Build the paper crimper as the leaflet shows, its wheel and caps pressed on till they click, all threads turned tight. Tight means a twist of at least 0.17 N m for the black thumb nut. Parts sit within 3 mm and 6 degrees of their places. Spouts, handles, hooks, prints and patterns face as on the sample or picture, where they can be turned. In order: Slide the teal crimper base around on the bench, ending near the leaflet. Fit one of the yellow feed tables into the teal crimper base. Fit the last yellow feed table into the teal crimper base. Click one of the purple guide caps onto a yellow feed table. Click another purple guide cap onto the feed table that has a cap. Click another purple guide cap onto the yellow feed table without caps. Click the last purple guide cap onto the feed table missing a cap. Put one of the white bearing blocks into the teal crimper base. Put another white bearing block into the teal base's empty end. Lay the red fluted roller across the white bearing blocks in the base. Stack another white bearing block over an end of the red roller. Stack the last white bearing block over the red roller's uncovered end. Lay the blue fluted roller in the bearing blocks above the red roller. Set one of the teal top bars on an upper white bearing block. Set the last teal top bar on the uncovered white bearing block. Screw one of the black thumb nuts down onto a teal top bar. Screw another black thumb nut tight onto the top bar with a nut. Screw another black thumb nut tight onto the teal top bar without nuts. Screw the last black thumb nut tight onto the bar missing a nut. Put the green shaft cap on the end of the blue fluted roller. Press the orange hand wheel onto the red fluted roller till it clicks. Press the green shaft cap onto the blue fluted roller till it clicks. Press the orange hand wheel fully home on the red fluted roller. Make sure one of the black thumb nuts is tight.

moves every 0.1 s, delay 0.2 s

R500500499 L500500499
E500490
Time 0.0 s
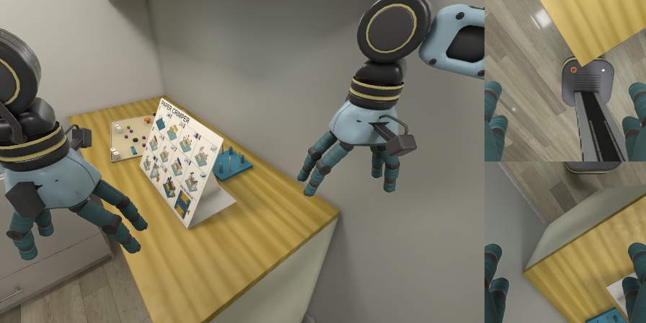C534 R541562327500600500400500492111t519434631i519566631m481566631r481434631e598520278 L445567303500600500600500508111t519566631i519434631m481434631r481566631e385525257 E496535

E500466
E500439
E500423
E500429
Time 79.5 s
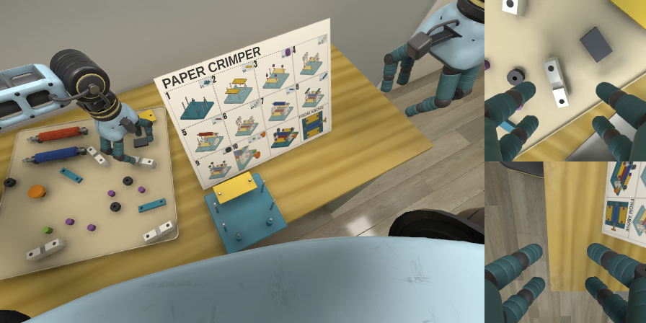C563 R566574320500600500455500589039t519472631i519528631m481528631r481472632e620545273 L429628328500600498539501592054t519536631i519465631m481465631r481535631e385552268 E487563

L476514551502452501500
L477514550502453501500
L478513547502456501500
L480511542501461501500
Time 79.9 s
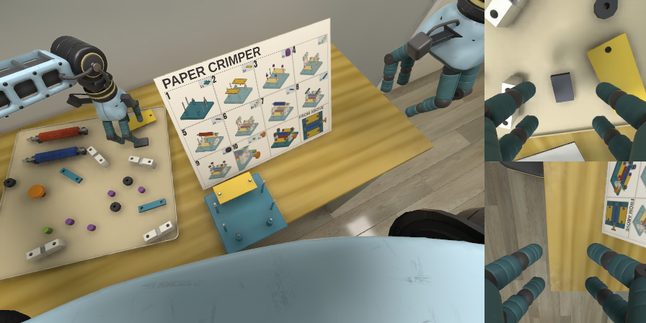C563 R566574320500600500455500589039t519472631i519528631m481528631r481472632e620545273 L421633344500600498489502599054t519536631i519465631m481465631r481535631e392555275 E487563

L487508529501472501500
hold
hold
hold
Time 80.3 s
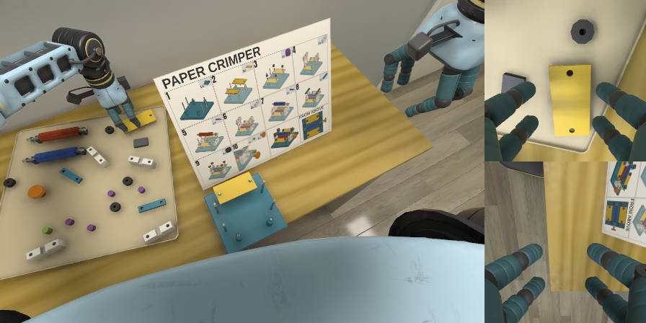C563 R566574320500600500455500589039t519472631i519528631m481528631r481472632e620545273 L415636356500600499451501587054t519536631i519465631m481465631r481535631e403560283 E487563

hold
L500499499501500500500
hold
hold
hold
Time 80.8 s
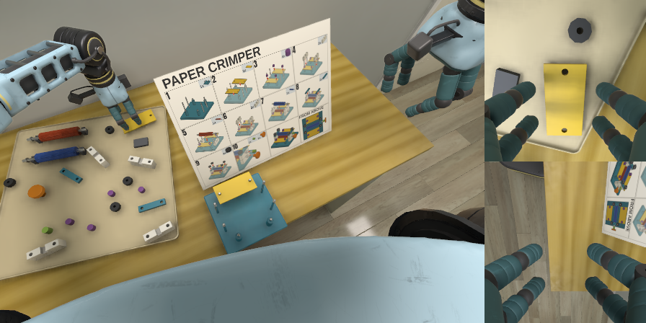C563 R566574320500600500455500589039t519472631i519528631m481528631r481472632e620545273 L415636357500600500448500586054t519536631i519465631m481465631r481535631e405560284 E487563

hold
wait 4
L500505498t500502500i500497500m500497500r500502500
L500512497
L500520497
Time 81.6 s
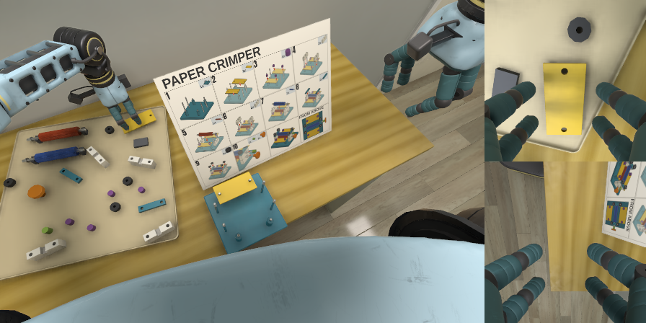C563 R566574320500600500455500589039t519472631i519528631m481528631r481472632e620545273 L415636357500600500448500586054t519536631i519465631m481465631r481535631e404560284 E487563

L499524498
L500521498
L499515499
hold
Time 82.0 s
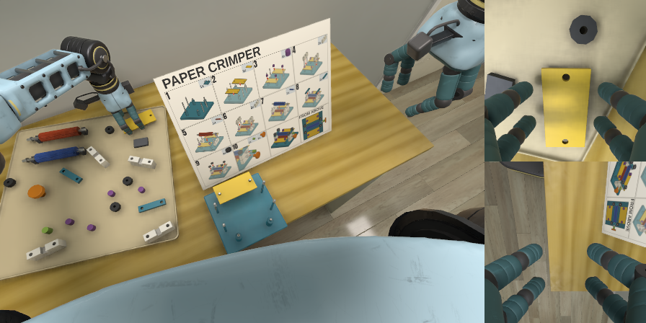C563 R566574320500600500455500589039t519472631i519528631m481528631r481472632e620545273 L415642357500600500448500586058t519537631i519463631m481463631r481537631e406562284 E487563

hold
hold
Lt500495500i500505500m500505500r500495500
hold
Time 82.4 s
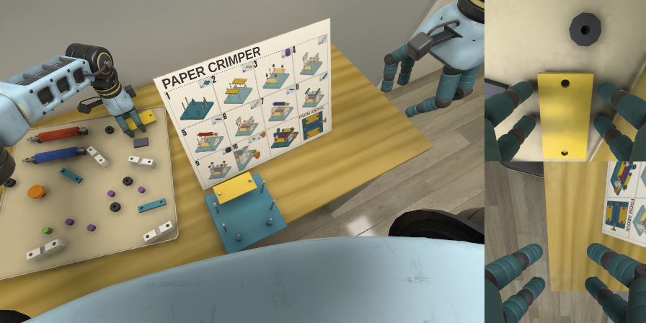C563 R566574320500600500455500589039t519472631i519528631m481528631r481472632e620545273 L415645357500600500448500586058t519537631i519463631m481463631r481537631e408565285 E487563

Lt500495500i500505500m500505500r500495500
Lt500495500i500505500m500505500r500495500
Lt500495500i500505500m500505500r500495500
Lt500495500i500505500m500505500r500495500
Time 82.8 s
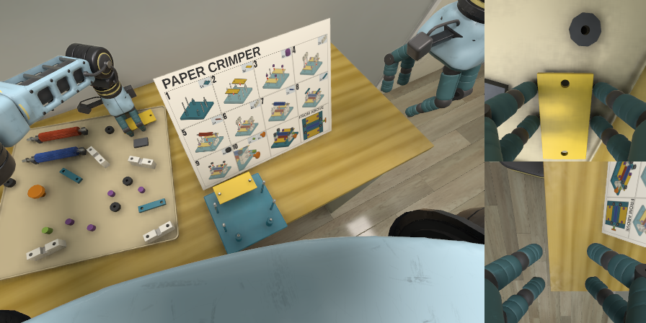C563 R566574320500600500455500589039t519472631i519528631m481528631r481472632e620545273 L415645357500600500448500586049t519532631i519467631m481467631r481533631e408565285 E487563

Lt500499500i500501500m500501500r500499500
Lt500496499i500506499m500506499r500494499
L500500498t500493499i500512498m500511498r500489498
Lt500491498i500515497m500515497r500486497
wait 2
L499496499
L500491498500501500500
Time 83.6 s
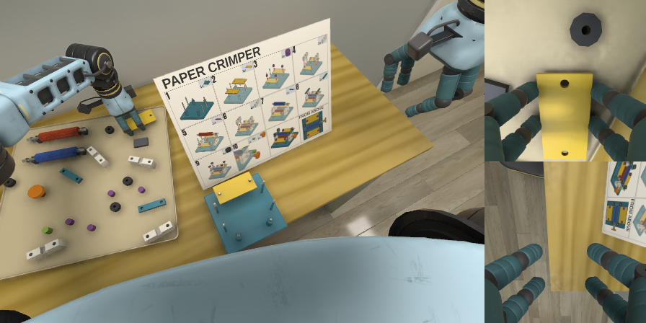C563 R566574320500600500455500589039t519472631i519528631m481528631r481472632e620545273 L415645357500600500448500586043t519529631i519470631m481470631r481530631e408565285 E487563

L502481494500505500500
L507472486500511500500
L515470471500523500500
L523472456500535499500e461476476
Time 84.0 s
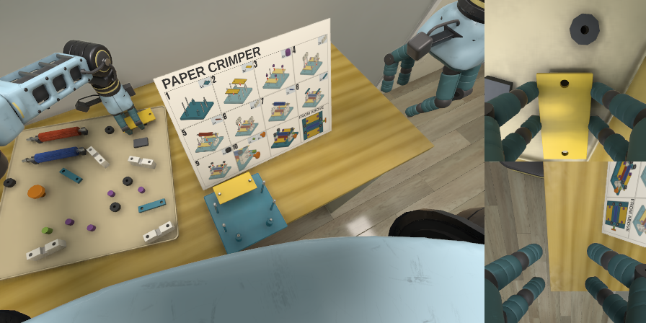C563 R566574320500600500455500589039t519472631i519528631m481528631r481472632e620545273 L416642356500600500450500587043t519529631i519470631m481470631r481530631e406563284 E487563

L530479444500544499500
L533484438499548499500
L536487436499550499500
L536489436499551500500
